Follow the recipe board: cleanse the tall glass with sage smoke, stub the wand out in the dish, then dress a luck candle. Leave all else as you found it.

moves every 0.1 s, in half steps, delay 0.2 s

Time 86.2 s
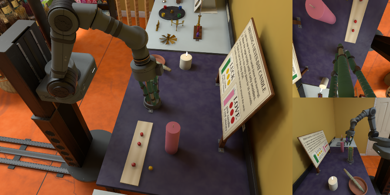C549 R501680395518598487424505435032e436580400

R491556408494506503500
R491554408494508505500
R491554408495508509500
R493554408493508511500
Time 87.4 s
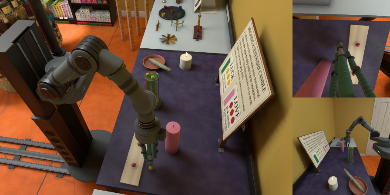C549 R496714344502597477417489446032e456600377

hold
hold
hold
R502514496
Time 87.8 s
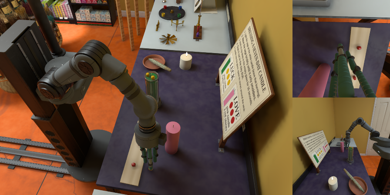C549 R496716343501597476417488446032e457602376

R503528492
R503534490e507528489
R501528492
R499522494
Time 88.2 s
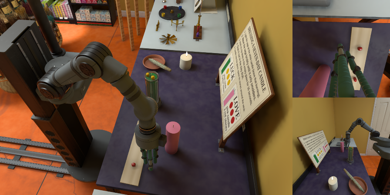C549 R496719342501597476417488446032e458604375

R502516496
R502510498
R500506498500500500490
R500506498500500500490
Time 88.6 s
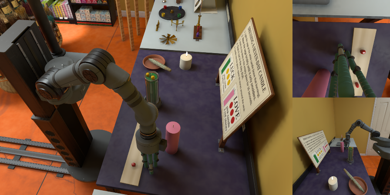C549 R496724341501597476417488446032e460608373

R500506498500500500490
R502506498500500498490
R500504498500500498489
hold
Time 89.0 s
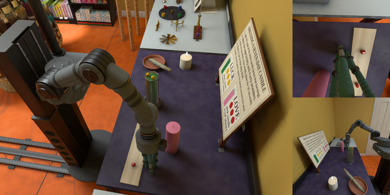C549 R496724341501597476417488446022e460608373

hold
R502504498498500500493
hold
hold
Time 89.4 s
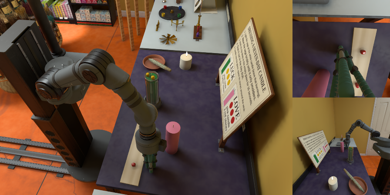C549 R496725341502597476416488446017e459608373

R502490504
R501474512
R503456530502498498500
R508444549503496494500
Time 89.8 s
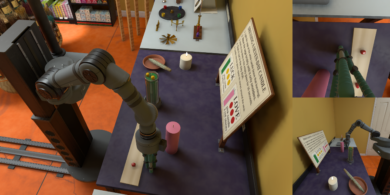C549 R496724341502597475416488446016e459608373

R512438565503496492500
R513438575505496491500
R514440585505494489500
R514442589505494489500
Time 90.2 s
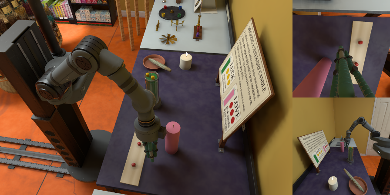C549 R498713350507597477417492444016e454599380

R513442591507494489500
R512442589507494493500
R514442589506492495500
R516442589506494497500
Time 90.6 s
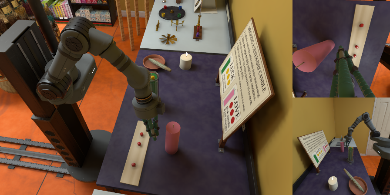C549 R501700368516597480419501441016e446589390

R518440587506494499500
R520436584506494501500
R522438582506496503500
R522438584507496505500
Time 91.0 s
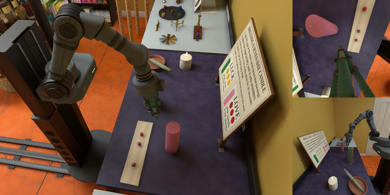C549 R504689385520597484422505438016e440583398

R520440586507496509500
R514446587507496511500
R505456592508494513500
R495466593508494515500
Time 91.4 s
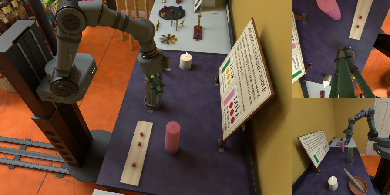C549 R509673405517598490424506435016e442581404

R486480586508496515500
R481494577508498513500
R479504561507498511500
R479510547507498507500
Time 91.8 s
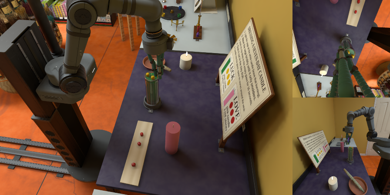C549 R508665425507600496426502432016e447581412

R487516528505498506500
R492516515
R499510506
R500504502
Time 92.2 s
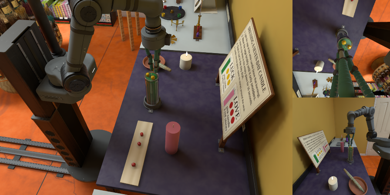C549 R504667435501600500427500431016e450582416

hold
hold
R500508500
R500516502500502500500
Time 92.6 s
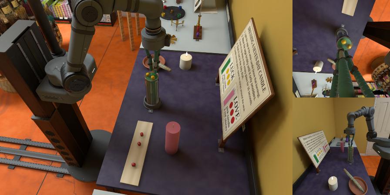C549 R504669436500600500427500431016e450582416

R500518502
R500516502
R500514500
R500510500500500500510e502508496
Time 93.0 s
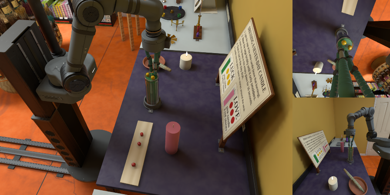C549 R504671437500600500427500432016e451582416

R500506500500500500506
hold
hold
hold
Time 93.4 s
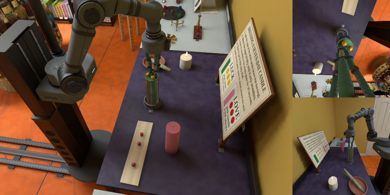C549 R504673437500600500427500432022e451584416

hold
R500486500
R500470500
R494454501500500496500
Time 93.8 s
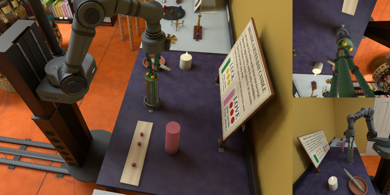C549 R504673437500600500427500432022e451584416

R488444501501500490540
R474434501502500482540
R464432498501500474540
R460438499501500474540
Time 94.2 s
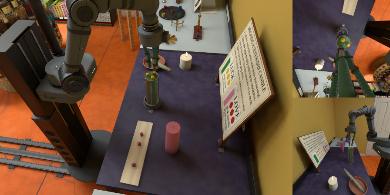C549 R502663437506600501427504432024e446581414

R464446498501500478540
R471458497502500482540
R475470495502500486540
R479480494501500492540
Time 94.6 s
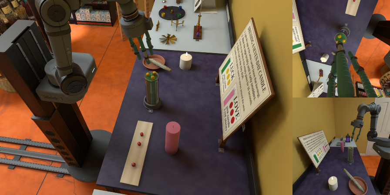C549 R495651437523597501429518432052e427576407

R483486496500500496540
R494494499500500498540
R500498500500500500540
hold
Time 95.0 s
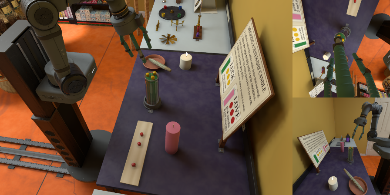C549 R490646436531595502431524432092e418575402

hold
hold
hold
hold
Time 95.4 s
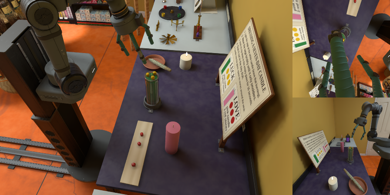C549 R490646435531595502431524432127e418575402

hold
hold
hold
hold
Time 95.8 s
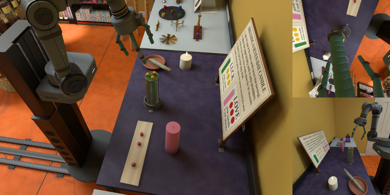C549 R490646436531595502431524432128e418575402

hold
hold
hold
hold
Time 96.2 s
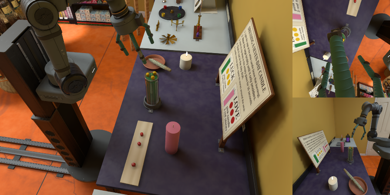C549 R490646436531595502431524432128e418575402

done
